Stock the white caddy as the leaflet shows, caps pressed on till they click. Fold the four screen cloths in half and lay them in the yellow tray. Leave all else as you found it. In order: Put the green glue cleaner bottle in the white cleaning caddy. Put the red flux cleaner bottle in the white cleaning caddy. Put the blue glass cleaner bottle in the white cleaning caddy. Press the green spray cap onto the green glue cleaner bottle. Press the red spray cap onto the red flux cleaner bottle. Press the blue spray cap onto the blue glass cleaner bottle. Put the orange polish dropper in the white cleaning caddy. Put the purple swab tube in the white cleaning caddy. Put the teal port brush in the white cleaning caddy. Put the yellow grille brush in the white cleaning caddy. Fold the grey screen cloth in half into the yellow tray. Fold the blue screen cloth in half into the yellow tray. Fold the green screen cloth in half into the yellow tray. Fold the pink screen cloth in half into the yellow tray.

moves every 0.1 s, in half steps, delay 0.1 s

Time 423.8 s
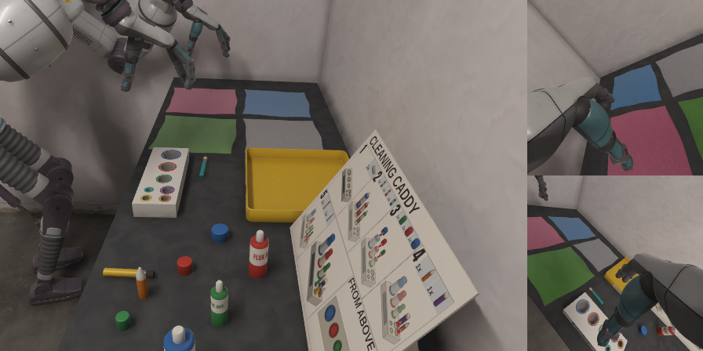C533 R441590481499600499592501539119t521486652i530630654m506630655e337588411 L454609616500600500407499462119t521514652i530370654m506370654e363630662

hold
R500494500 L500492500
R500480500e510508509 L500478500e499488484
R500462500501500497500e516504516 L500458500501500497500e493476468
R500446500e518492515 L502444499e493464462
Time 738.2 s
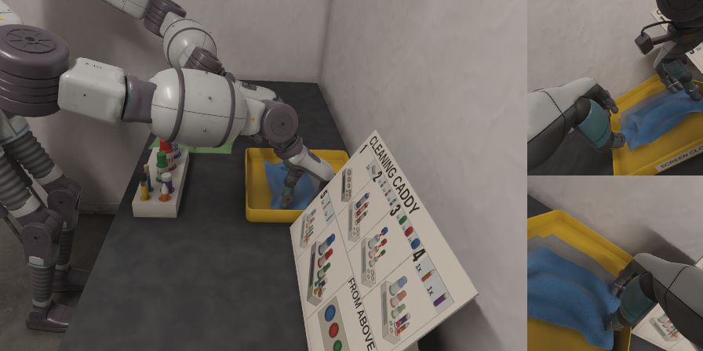C533 R533650445492600500600508503049t515505655i530574654m506574655e408560408 L511627495534594500406534497047t521476653i529408655m506408654e421577601

Rt497481495
Rt498485496
Rt499488496
Rt499490496
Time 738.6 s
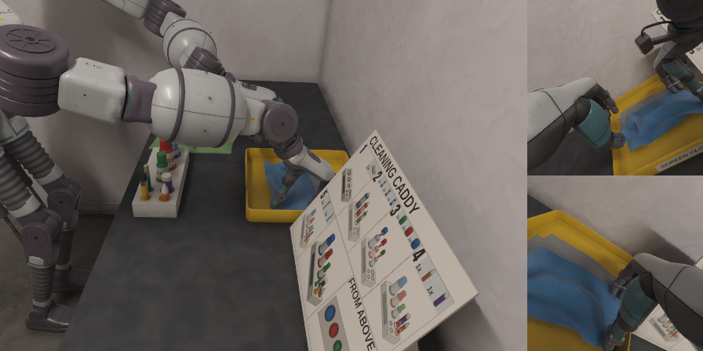C533 R533650445492600500600508503074t511480648i530574654m506574655e408560408 L511627495534594500406534497047t521476653i529408655m506408654e421577601

hold
hold
L502504499501500502500t500498500i500502500m500502500
L502508499500500506500t500495500i500505500m500504500
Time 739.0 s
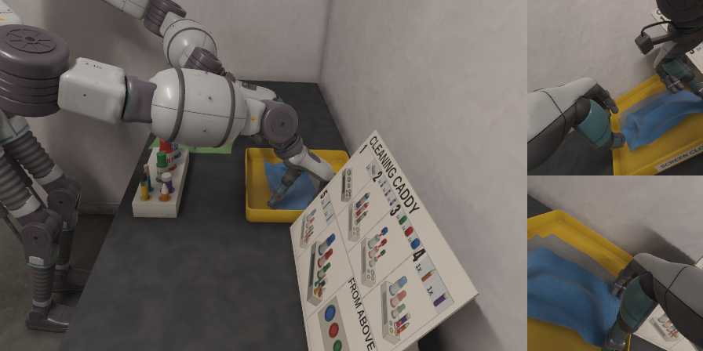C533 R533650445492600500600508503079t511474646i530574654m506574655e408560408 L511627495534594500406534497047t521476653i529408655m506408654e421577601

L502514499499500509500t500495500i500505500m500504500
L504516499499500511500t500496500i500505500m500504500
L504520499500500513500t500497500m500501500
L504518499500500513500t501488497i500508498m500504499
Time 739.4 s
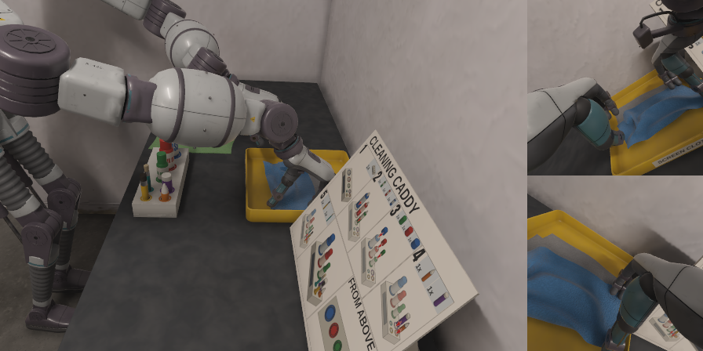C533 R533650445492600500600508503080t511474646i530574654m506575655e408560408 L511631494526596500404526497036t522470653i529415655m506414654e421578599

L502518499500500513500t500499500i500501500m500501500
L504518501500500513500t500496499i500503499m500502500
L504518501500500513500t499505502i500497501m500500501
L504518499499500511500
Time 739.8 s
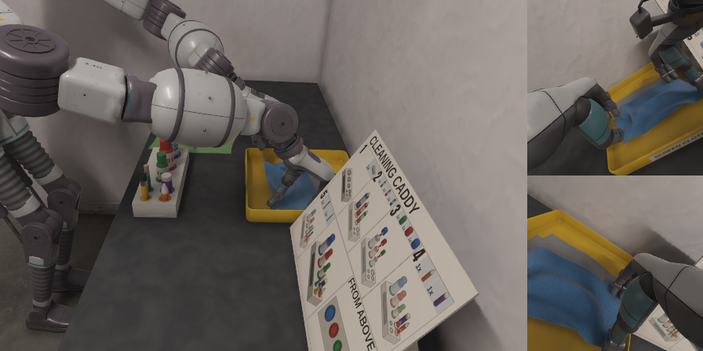C533 R533650445492600500600508503080t511473645i530574654m506575655e408560408 L511635495517599500402517497028t522466652i529418654m506415654e422578597

L503518497499500511500t500503501
L504518499500500513500t500501500e504494488
L504516499499500511500e505492490
L504512501499500509500
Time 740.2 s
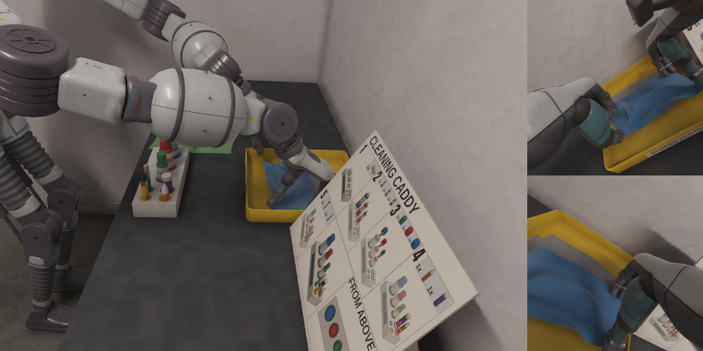C533 R533650445492600500600508503081t511473645i530574654m506575655e408560408 L512639494509600500400509497033t521469653i529416655m506415655e422577594

L502510499500500506500
L503508501501500504500
L500504500501500502500
hold
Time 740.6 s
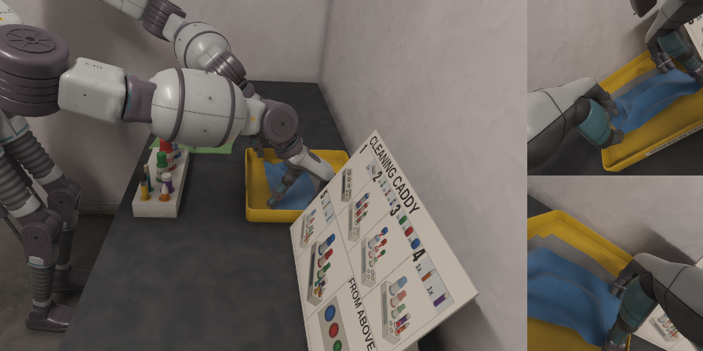C533 R533650445492600500600508503081t511473645i530574654m506575655e408560408 L512640494505600501400505497033t521469653i529416655m506415655e422577593

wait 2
L502506499
L502510499499500503500
L499516498499500504500
L499520498499500504500
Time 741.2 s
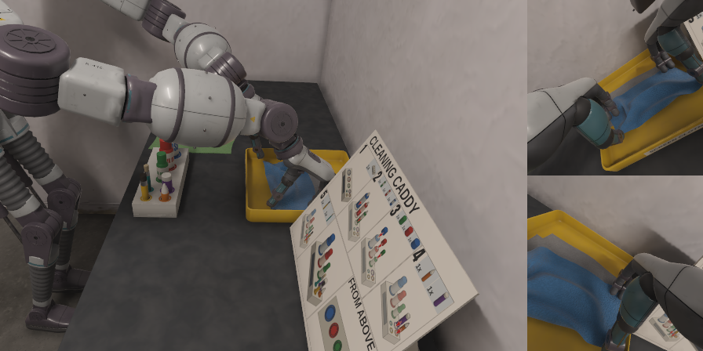C533 R533650445492600500600508503081t511473645i530574654m506575655e408560408 L512642494504600500400504497033t521469653i529416655m506415655e422577593

L499524498499500504500
L502522499
L502518499499500503500
L499516498
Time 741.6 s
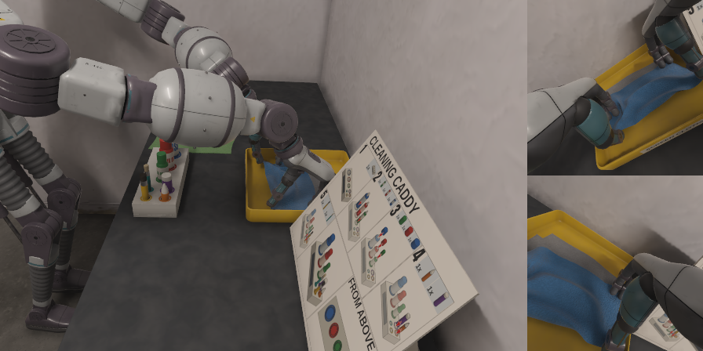C533 R533650445492600500600508503081t511473645i530574654m506575655e408560408 L512646494502600500400502497033t521469653i529416655m506415655e421579591

L499512498501500502500
L500510500501500502500
hold
hold
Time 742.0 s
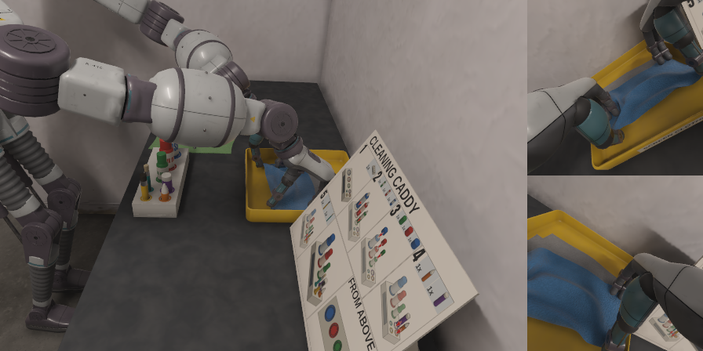C533 R533650445492600500600508503081t511473645i530574654m506575655e408560408 L511649493500600500400500497033t521469653i529416655m506415655e421580590

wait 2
Lt500497500i500502500m500502500
Lt500494500i500505500m500505500
Lm500505500
Lt500495500i500505500m500505500
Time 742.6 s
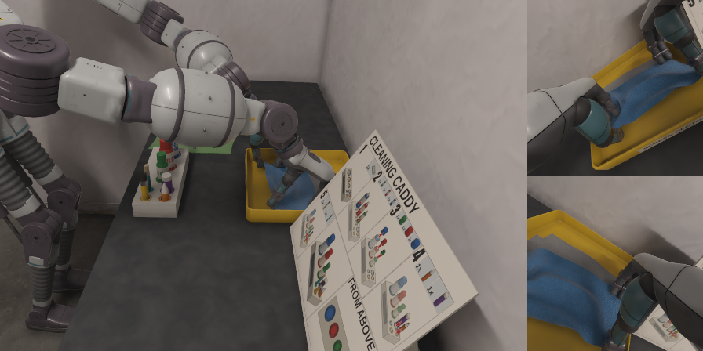C533 R533650445492600500600508503081t511473645i530574654m506575655e408560408 L511649493500600500400500497026t521465653i529419655m506419655e421580590

Lt500495500i500505500m500505500
Lt500495500i500505500m500505500
Lt500495500i500506500m500506500
Lt500495500i500506500m500506500
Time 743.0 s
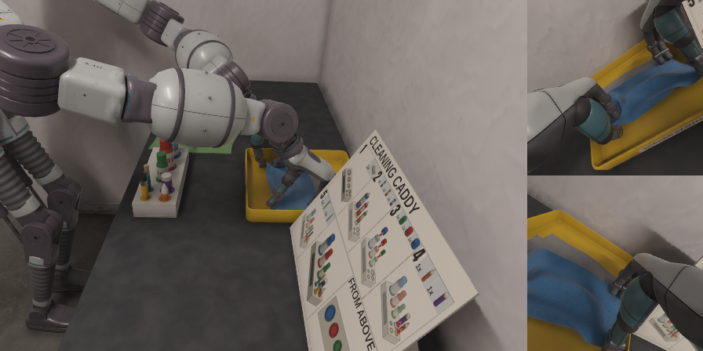C533 R533650445492600500600508503081t511473645i530574654m506575655e408560408 L511649493500600500400500497012t522458653i529426655m506426655e421580590

Lt500495500i500506500m500506500
Lt500495500i500506500m500506500
Lt500495500i500506500m500506500
Lt500495500i500507500m500506500
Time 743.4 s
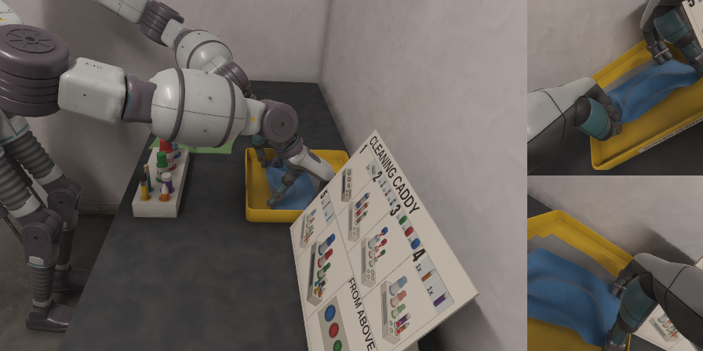C533 R533650445492600500600508503081t511473645i530574654m506575655e408560408 L511649493500600500400500497000t522453654i529432655m506433655e421580590

Lt500494500i500507499m500506500
Lt500492499
Lt501484495i500511496m500505497
Lt502472489i499520492m501509495
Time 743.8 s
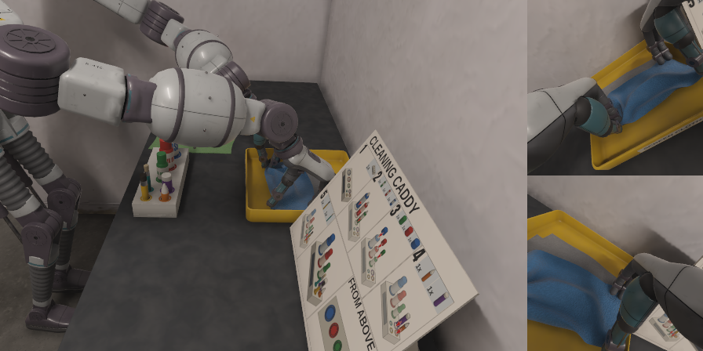C533 R533650445492600500600508503081t511473645i530574654m506575655e408560408 L511648493500600500400500497000t522453655i530434656m506437656e421580590

Lt503463483i498527488m501512493
Lt503463484
hold
Lm502506497
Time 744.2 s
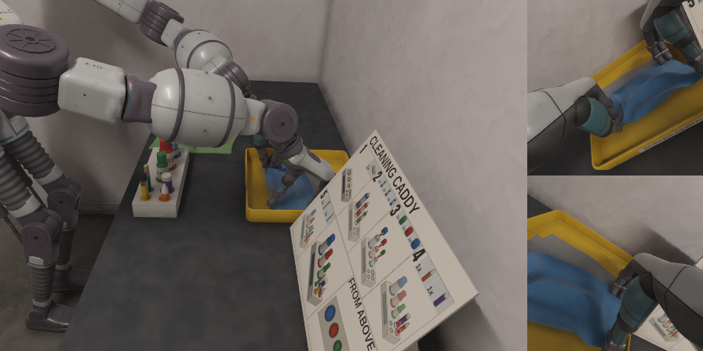C533 R533650445492600500600508503081t511473645i530574654m506575655e408560408 L511648493500600500400500497000t523451654i531434656m505443652e421580590

hold
hold
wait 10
L501498502
L501492502
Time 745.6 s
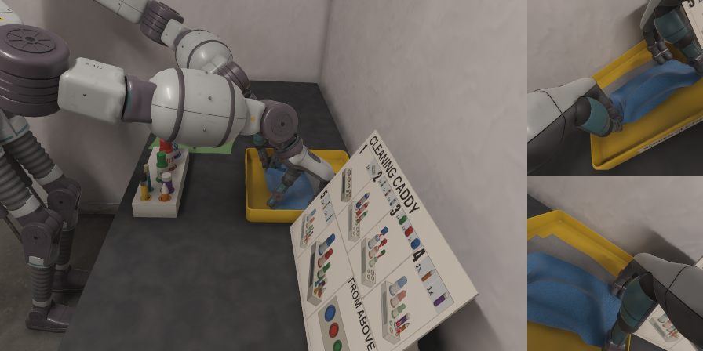C533 R533650445492600500600508503081t511473645i530574654m506575655e408560408 L511648493500600500400500497000t523451654i531434656m506443653e421580590

L503486503501500497500
L504482505501500496500
L502482506e504490511
L502482506499500498500e506488511
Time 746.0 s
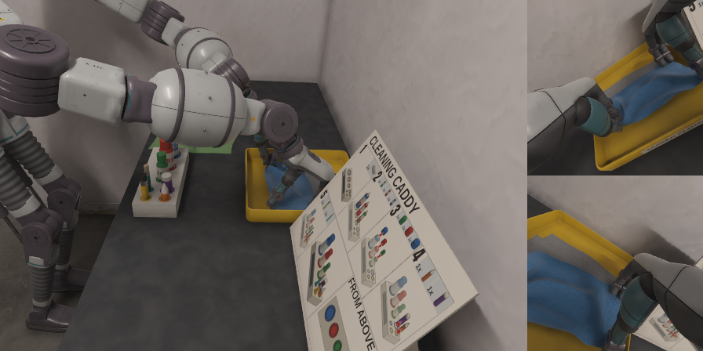C533 R533650445492600500600508503081t511473645i530574654m506575655e408560408 L512645494502600500400502497000t523451654i531434656m506443653e421578592

L504482505501500496500
L502482506
L501480504499500498500
L504480505499500498500
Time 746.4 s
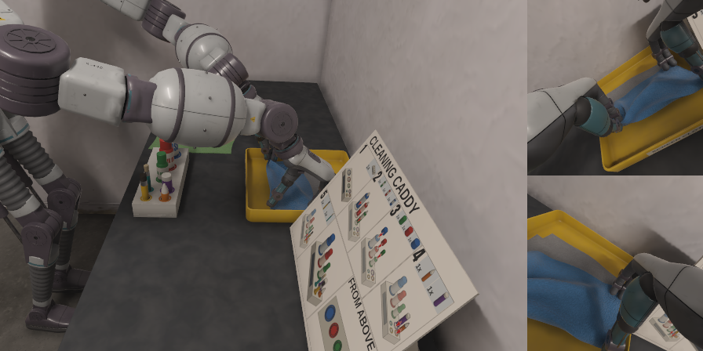C533 R533650445492600500600508503081t511473645i530574654m506575655e408560408 L512641496504600500400504497000t523451654i531434656m506443653e422577594

L505482507501500497500
L504482505501500496500
L502484506
L502488506501498497500
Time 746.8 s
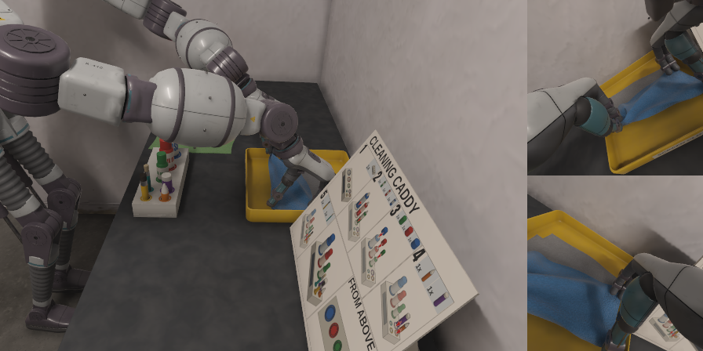C533 R533650445492600500600508503081t511473645i530574654m506575655e408560408 L513637497507600500400507497000t523451654i531434656m506443653e422576596

L501490504
L500492500
hold
hold
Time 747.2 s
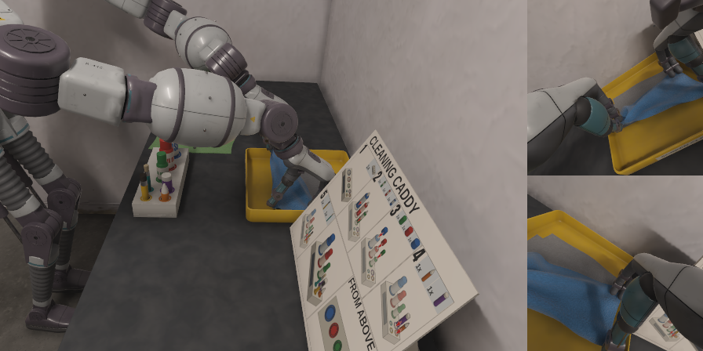C533 R533650445492600500600508503081t511473645i530574654m506575655e408560408 L513635497508600501400508496000t523451654i531434656m506443653e423575596

hold
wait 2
L497504499499502498500
L493510498499502496500
L487514498500500494500
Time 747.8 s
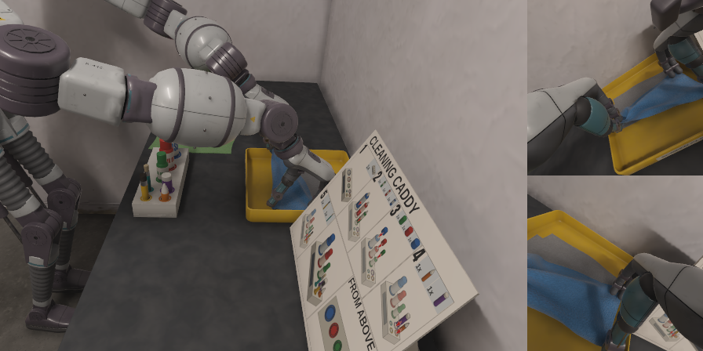C533 R533650445492600500600508503081t511473645i530574654m506575655e408560408 L513636497509600500400509497000t523451654i531434656m506443653e422576597

L484516497499500492500e495510510
L484518497499500492500
L485518499500500494500
L485520499500500494500
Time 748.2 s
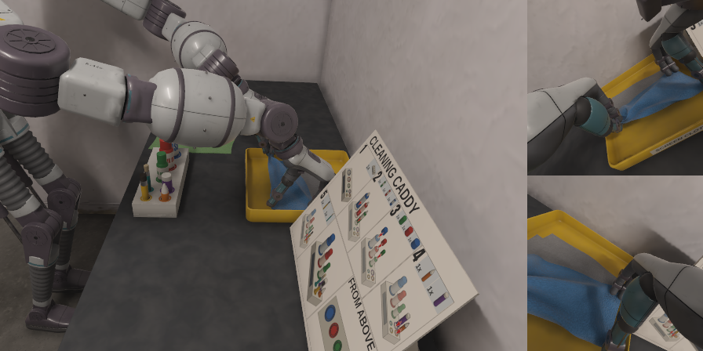C533 R533650445492600500600508503081t511473645i530574654m506575655e408560408 L510638497514599500401514497000t523451654i531434656m506443653e421578599

L484520497502502493500
L484520497500500494500
L489518498501500496500
L491520499501500497500
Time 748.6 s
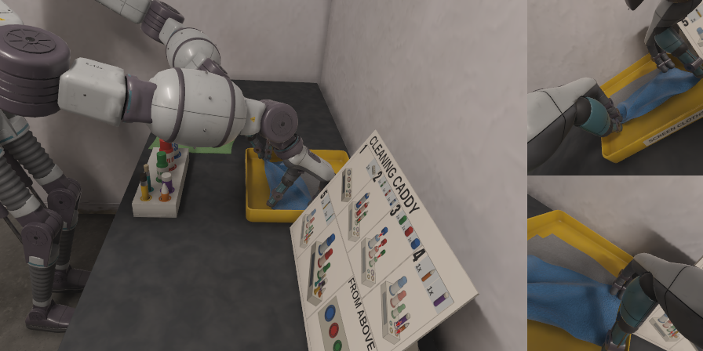C533 R533650445492600500600508503081t511473645i530574654m506575655e408560408 L507642496519598500402519498000t523451654i531434656m506443653e419581600

L491518499501500497500
L494514500499500498500
L496508499499500498500
hold
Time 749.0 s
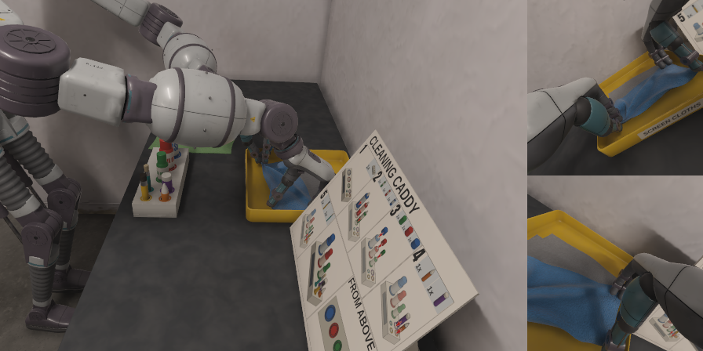C533 R533650445492600500600508503081t511473645i530574654m506575655e408560408 L506646496520598500402520498000t523451654i531433656m506443653e418584600

L500502500
hold
hold
L500498500t502465484i497527488
Lt501477490i498516494m500498499
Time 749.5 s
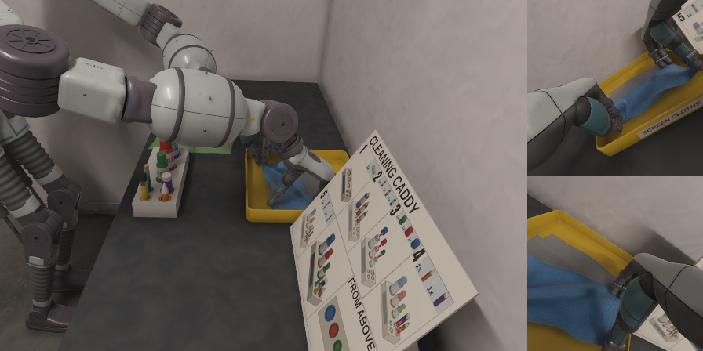C533 R533650445492600500600508503081t511473645i530574654m506575655e408560408 L506646496521598500402521498000t523451654i531433656m506443653e417584600

L500496500t499500497i499495499m500483502
Lt499516499i499485499m500476503
L500496500t499521500i499482499m500481501
L500496500t499519501i499485499m500487500
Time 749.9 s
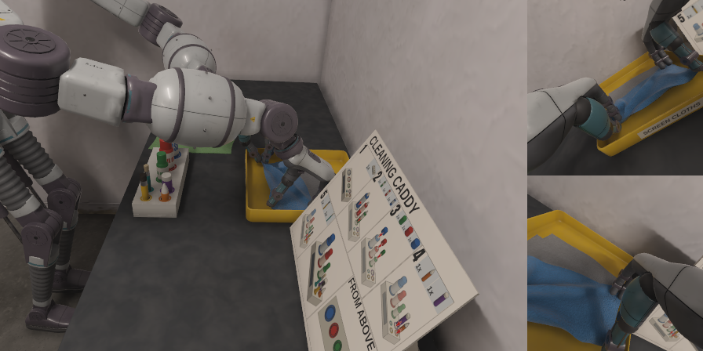C533 R533650445492600500600508503081t511473645i530574654m506575655e408560408 L505646496521598500402521498004t522453652i530429655m506428654e417584600

L502490499t499508500i500494499e505490502
L502486499t499506500e507488502
L504474499e508486504
L509466501t500501500e510484503
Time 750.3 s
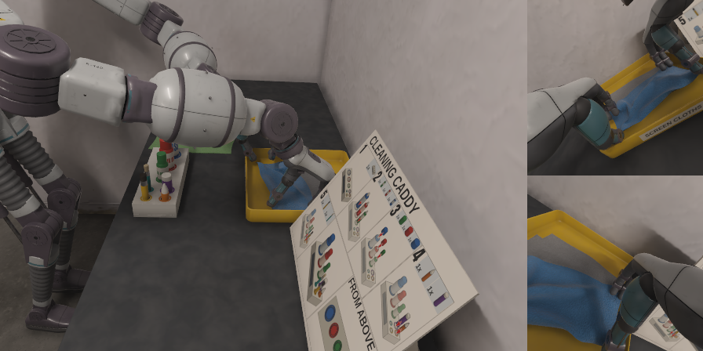C533 R533650445492600500600508503081t511473645i530574654m506575655e408560408 L506643496521598500402521498035t521470653i530415654m506415654e419582601

L517458500t500499500e511478501
L523456500e514476497
L525458500e514476497
L522468501500500500500
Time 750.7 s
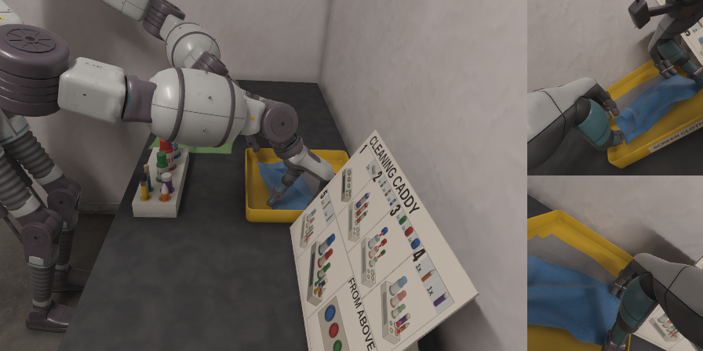C533 R533650445492600500600508503081t511473645i530574654m506575655e408560408 L510634496521598500402521498035t521470653i530415654m506415654e421577600

L515478499
hold
hold
hold
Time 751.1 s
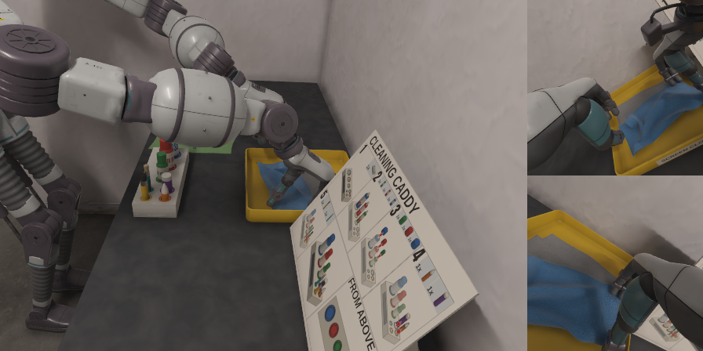C533 R533650445492600500600508503081t511473645i530574654m506575655e408560408 L512630496521598500402521498034t521470653i530415654m506415654e422576600

hold
L508504497500502500500
L515506495499504498500
L522510490501508497500
L526514489501510497500
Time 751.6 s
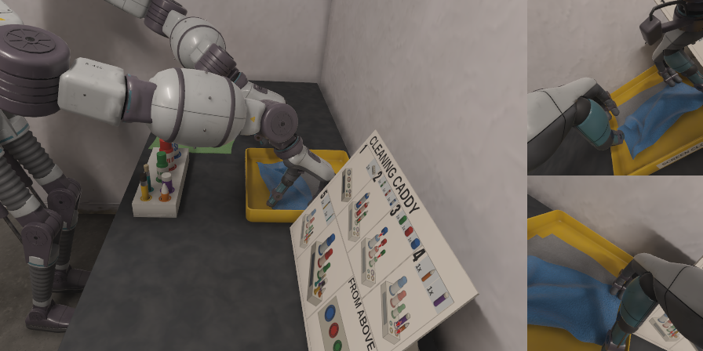C533 R533650445492600500600508503081t511473645i530574654m506575655e408560408 L515632495522598500402522501034t521470653i530415654m506415654e422576599

L528514488499510496500
L528514490499510496500
L528514488499510496500
L530514488499510496500e504492488
